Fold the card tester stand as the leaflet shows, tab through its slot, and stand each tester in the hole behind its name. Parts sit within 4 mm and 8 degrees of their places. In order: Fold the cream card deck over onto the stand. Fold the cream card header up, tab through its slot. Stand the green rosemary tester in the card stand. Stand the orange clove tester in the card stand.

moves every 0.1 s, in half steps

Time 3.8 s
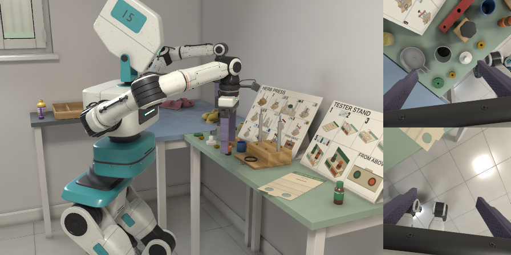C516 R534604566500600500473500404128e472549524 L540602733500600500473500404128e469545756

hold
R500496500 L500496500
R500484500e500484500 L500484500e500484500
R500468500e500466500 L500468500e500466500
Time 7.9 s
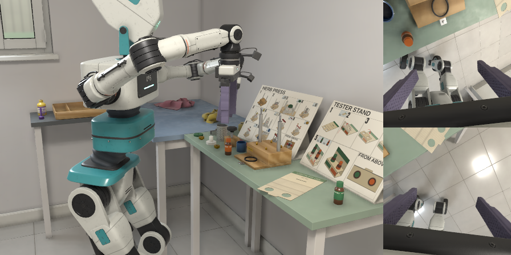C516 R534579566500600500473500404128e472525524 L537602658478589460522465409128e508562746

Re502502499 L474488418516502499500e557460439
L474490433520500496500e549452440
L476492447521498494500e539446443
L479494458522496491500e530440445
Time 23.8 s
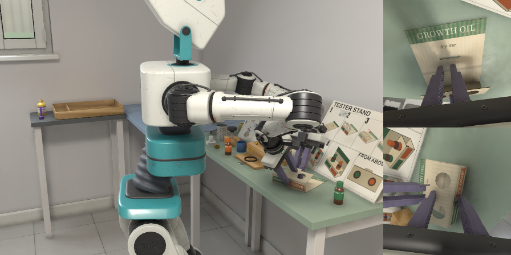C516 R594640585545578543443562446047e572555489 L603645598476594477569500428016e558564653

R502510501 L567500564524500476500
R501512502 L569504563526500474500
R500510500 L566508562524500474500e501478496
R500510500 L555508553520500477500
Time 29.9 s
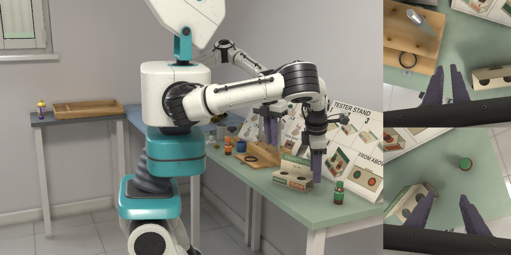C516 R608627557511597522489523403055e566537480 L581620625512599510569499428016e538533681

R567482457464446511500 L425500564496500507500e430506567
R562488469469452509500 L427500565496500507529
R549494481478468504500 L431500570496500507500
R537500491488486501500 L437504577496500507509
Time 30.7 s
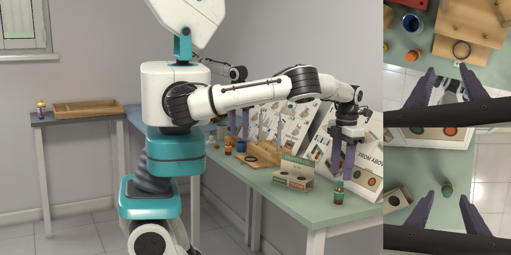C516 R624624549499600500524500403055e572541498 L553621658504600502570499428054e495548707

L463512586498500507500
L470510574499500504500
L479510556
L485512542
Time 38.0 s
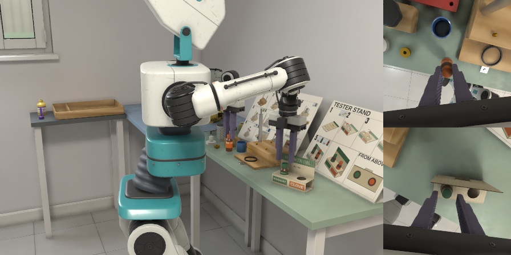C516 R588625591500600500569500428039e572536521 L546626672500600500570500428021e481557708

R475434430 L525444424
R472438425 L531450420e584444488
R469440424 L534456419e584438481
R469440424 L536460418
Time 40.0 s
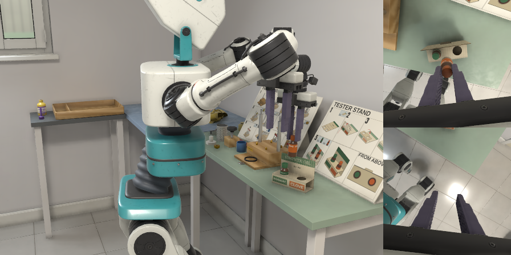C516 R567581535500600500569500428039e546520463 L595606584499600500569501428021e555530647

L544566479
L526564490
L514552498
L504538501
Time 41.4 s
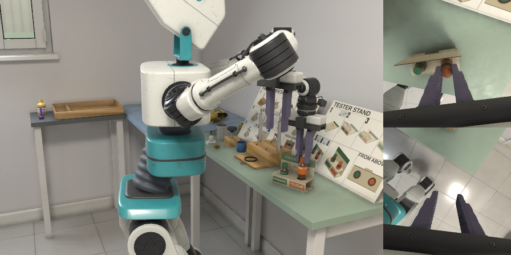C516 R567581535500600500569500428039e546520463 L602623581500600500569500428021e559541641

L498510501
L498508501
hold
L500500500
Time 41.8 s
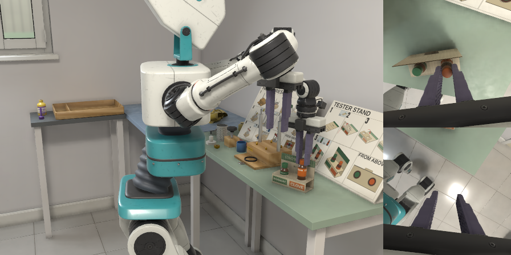C516 R567581535500600500569500428039e546520463 L602625581500600500569500428021e559542641

hold
L500500500
L500512500
L500526500e503508495
L500530500e503508495
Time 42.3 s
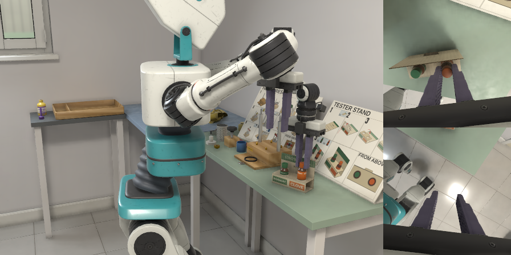C516 R567581535500600500569500428039e546520463 L602628581500600500569500428021e559543640

L500524500
L500518500
L500514500500500500519
L500508500
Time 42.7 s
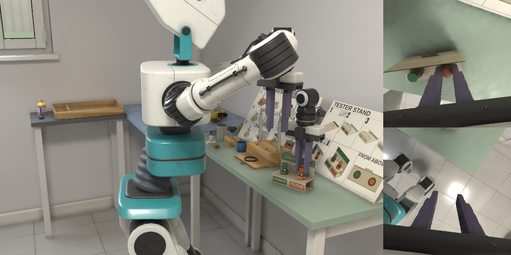C516 R567581535500600500569500428039e546520463 L602633581500600500570500428022e560545640

hold
hold
L500498500
L500480500
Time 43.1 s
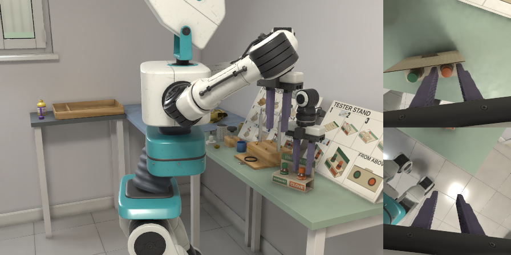C516 R567581535500600500569500428039e546520463 L602632581500600500569500428040e560545640

L499458498
L491436490
L480424481
L471436473e490458488
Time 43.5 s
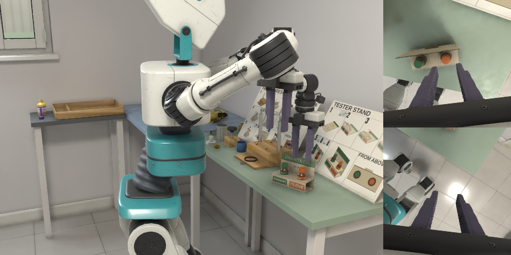C516 R567581535500600500569500428039e546520463 L599618578500600500570500428040e559538640

L468454468
L469472472
L477484478
L488492487
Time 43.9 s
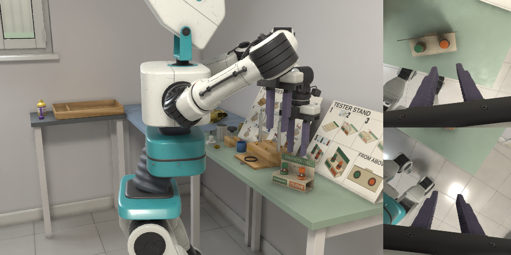C516 R567581535500600500569500428039e546520463 L593613572500600500570500428040e557533637

hold
hold
hold
hold
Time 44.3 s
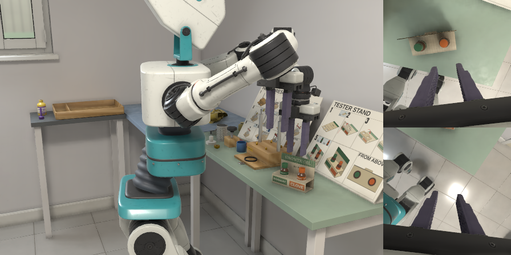C516 R567581535500600500569500428039e546520463 L593612572500600500569500428040e557533637

hold
hold
hold
hold
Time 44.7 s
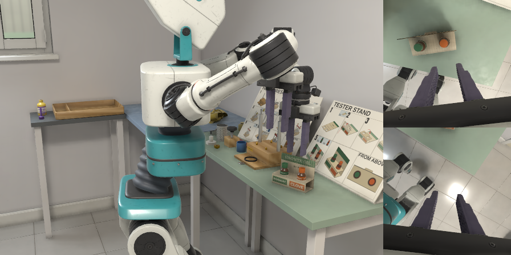C516 R567581535500600500569500428039e546520463 L593612572500600500569500428040e557533637

done
